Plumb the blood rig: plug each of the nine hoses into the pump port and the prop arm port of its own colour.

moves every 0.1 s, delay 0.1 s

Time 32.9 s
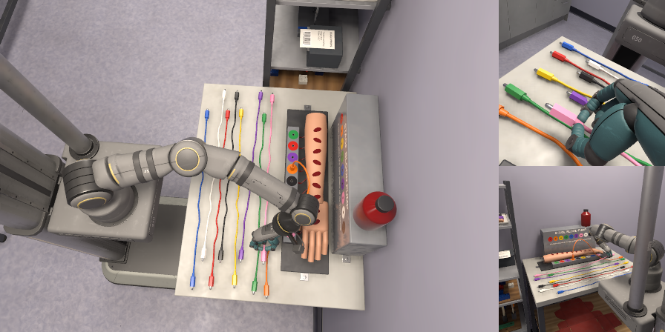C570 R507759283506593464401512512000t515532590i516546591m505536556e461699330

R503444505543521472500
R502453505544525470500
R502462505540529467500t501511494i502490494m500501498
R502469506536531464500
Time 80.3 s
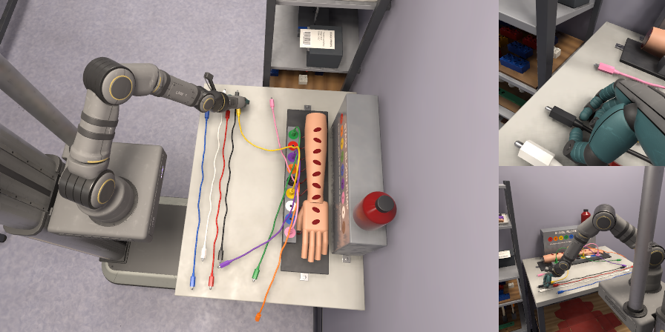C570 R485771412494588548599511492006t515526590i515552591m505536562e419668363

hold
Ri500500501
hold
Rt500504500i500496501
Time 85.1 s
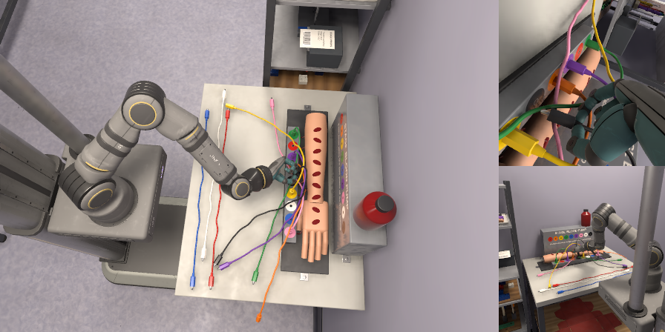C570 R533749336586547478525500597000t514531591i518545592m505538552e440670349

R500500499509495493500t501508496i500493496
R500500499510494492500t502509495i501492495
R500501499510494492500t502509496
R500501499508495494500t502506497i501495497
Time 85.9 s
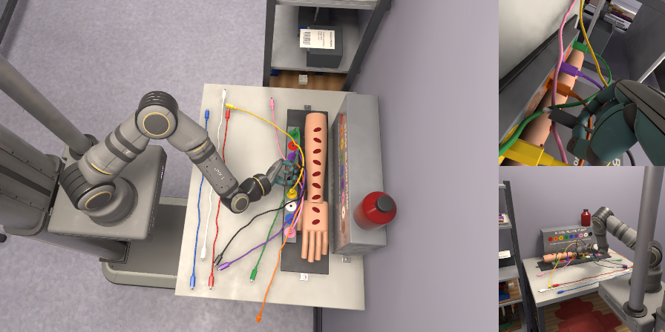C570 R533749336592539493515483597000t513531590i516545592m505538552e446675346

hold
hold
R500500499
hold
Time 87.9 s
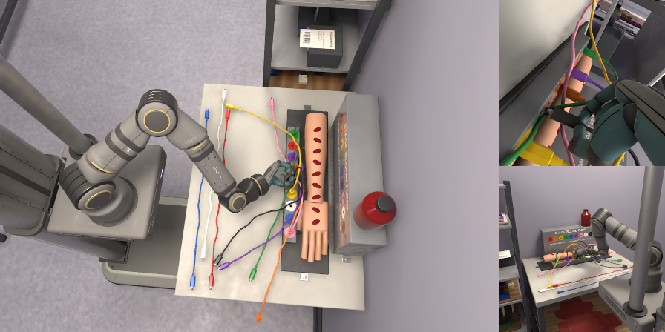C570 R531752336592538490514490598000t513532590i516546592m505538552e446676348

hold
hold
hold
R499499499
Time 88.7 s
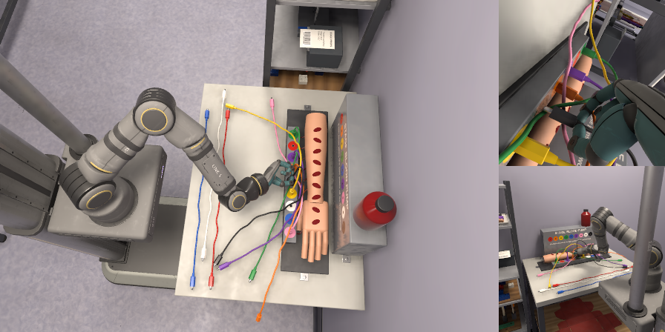C570 R531751336591539490515491598000t513532590i517546592m505538552e444675348

Rt502505498i500494497
hold
hold
hold
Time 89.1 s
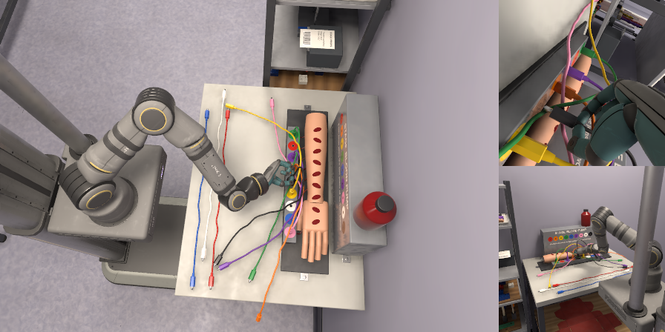C570 R531751336591539490515491598000t513531591i516546592m505538552e444674348

hold
hold
R501500499
R502501498
R502505498
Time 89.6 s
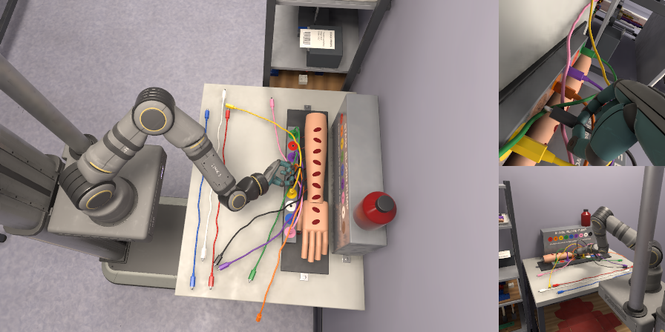C570 R531751336591539490515491598000t514531591i516546592m505538552e444674348

R501508498
R499508499
R498506500
Rt502506497
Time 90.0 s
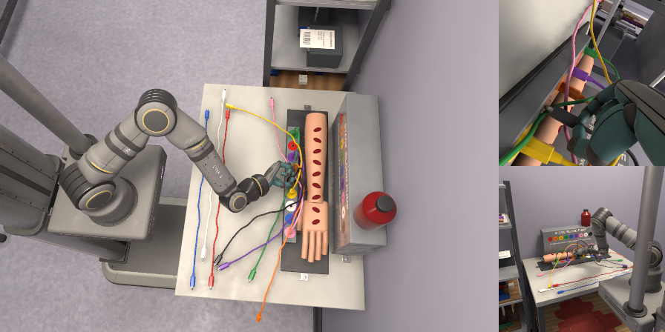C570 R531752335591539490515491598000t513531591i515546592m505538552e445676348

Rt502507497i501492496
Rt503508496i502491495
Rt503509495i502490494
Rt503510495
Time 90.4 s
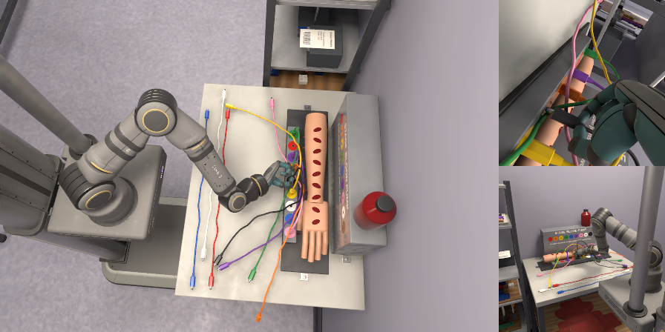C570 R531753336592539490515491598000t512532590i515546592m505538552e445676348

Rt503511494i501488492
hold
hold
R499498499
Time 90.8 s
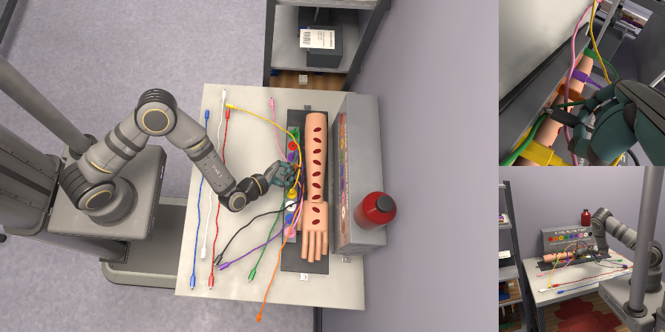C570 R531752336592539490515491598000t513532590i517546592m505538552e445676348

R499494499
R500493499
Rt503509495i501490494
Rt502506497i500493496
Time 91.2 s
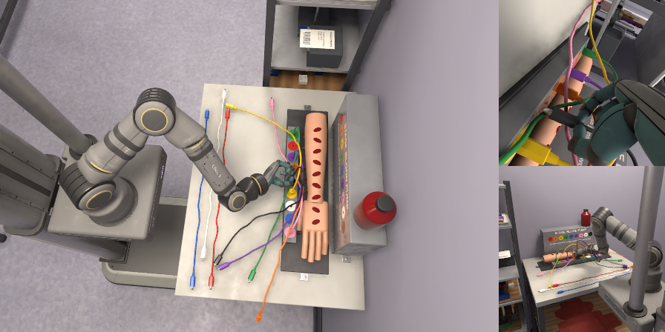C570 R531751336591539490515491598000t513532590i517545592m505538552e444675348

R500499499t502505498i500494497
hold
hold
hold
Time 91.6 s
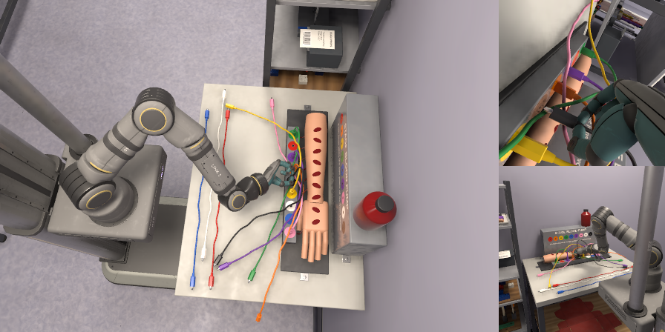C570 R531751336591539490515491598000t513531590i516546592m505538552e444674348

hold
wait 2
R501500499
R501504499
R500507499
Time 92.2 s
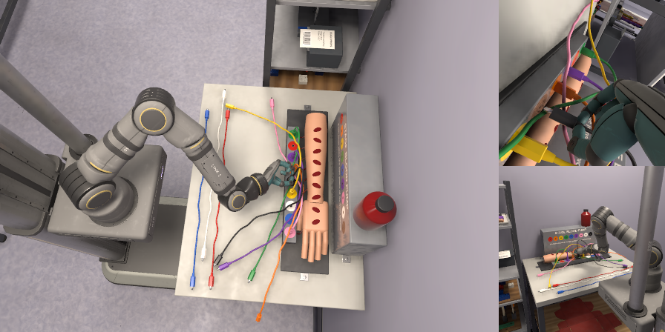C570 R531751336591539490515491598000t513531591i516546592m505538552e444674348

R499508499
R499506499
hold
Rt503507497
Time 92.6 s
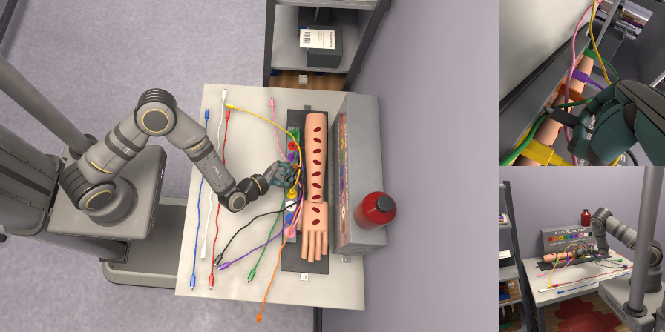C570 R531752336592539490515491599000t513531590i516546592m505538552e445675348

Rt503508496i502492495
Rt503509496i502491495
Rt503510495i502490494
Rt503510495i501489493
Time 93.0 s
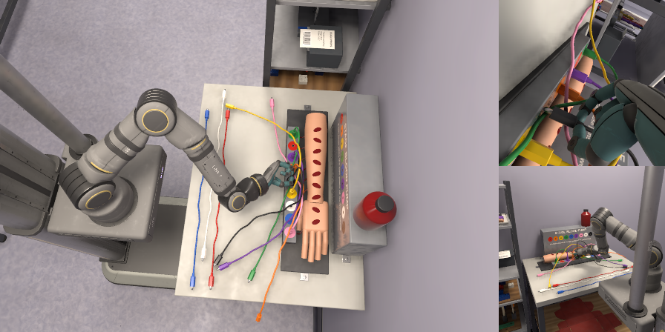C570 R531752336592539490515491598000t513532590i518546593m505538552e445675348

Rt503511494i501488492
R499499499
R499494499
R500492499
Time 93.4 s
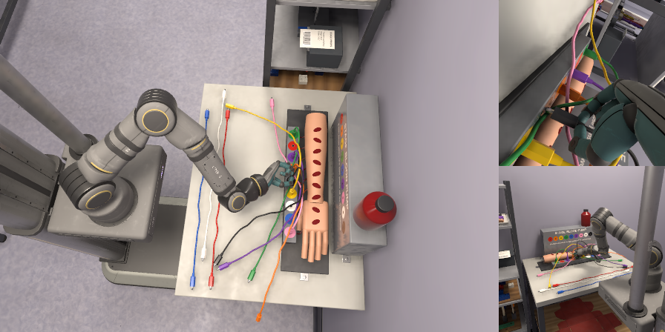C570 R530752336591539490515491598000t512532590i515546592m505538552e445676348

Rt503509495i502490494
R500496499t502506497i501493496
Rt502505498i501494497
R500499499
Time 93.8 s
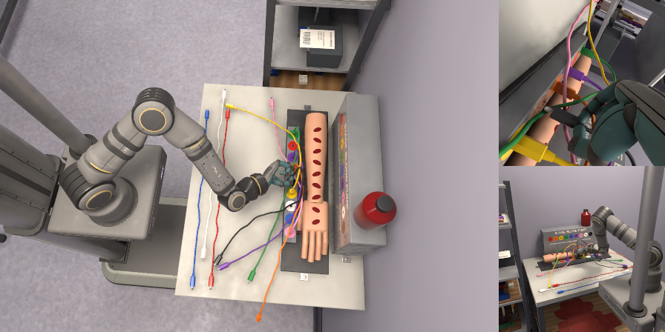C570 R530751335591539490515491598000t513531590i516546592m505538552e444674347

hold
hold
hold
hold
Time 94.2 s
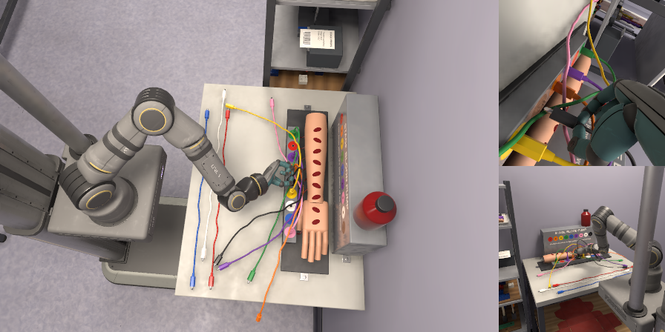C570 R530751335591539490515491598000t513531590i516546592m505538552e444674347

R502501500
R503502501
R503503501
R502504500
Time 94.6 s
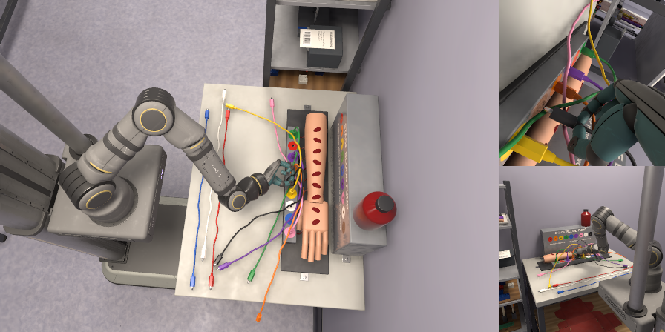C570 R531751336591539490515491598000t513531590i516546592m505538552e444674347

R501505499
R501506499
hold
R500503499
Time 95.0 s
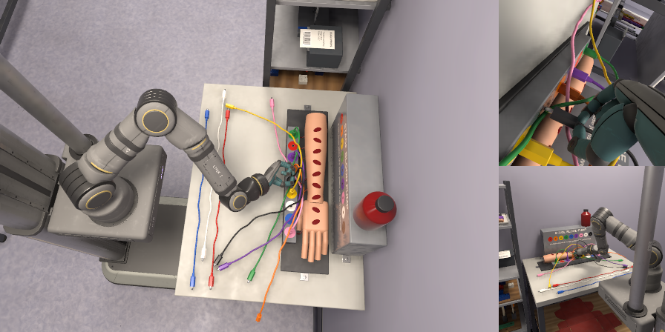C570 R531753336591539490515491599000t513531590i516546592m505538552e445675347

R498502498
R497502498t503507497i502493496
R497502498t503508496i502492495
Rt504509495i502490494
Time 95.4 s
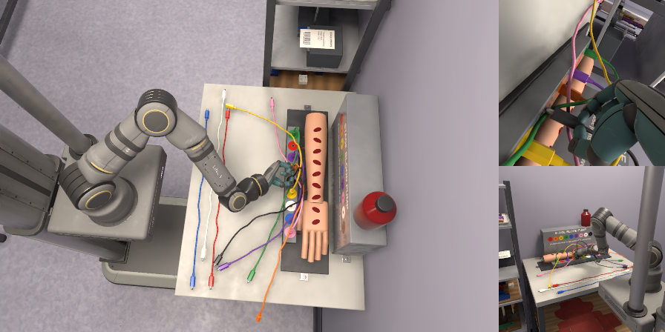C570 R531753336592539490515491599000t512532590i517546592m505538552e445676347

Rt503510495i501489493
Rt503511494i501488492
hold
hold
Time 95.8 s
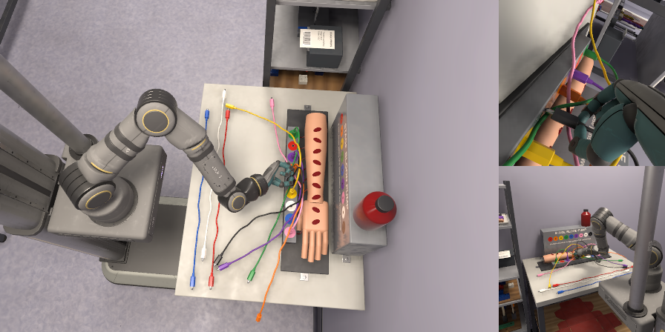C570 R530753336592539490515491599000t512532590i516546592m505538552e445675347

hold
hold
R500505497t505517490i504483488m500499501
R500507497t507524483i506477480
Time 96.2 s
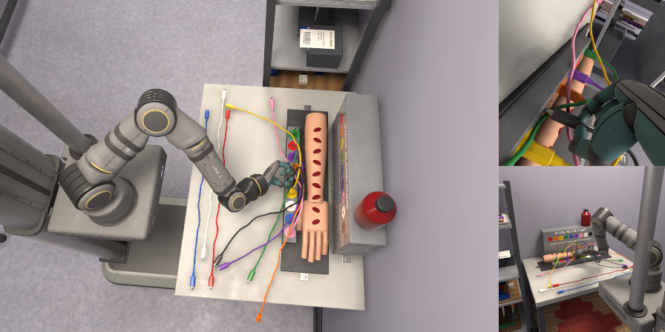C570 R530753336592539490515491598000t512532590i516546592m505538552e445675347

R500510496t507524482i506477479
R500512495i506476479
R499514494
R498516494
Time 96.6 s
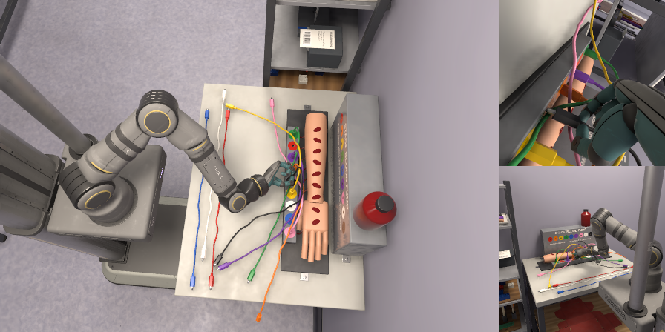C570 R531753336592538490515490598000t510535589i515547592m506537553e446676347

hold
Re503509503
R498511495
R498508495
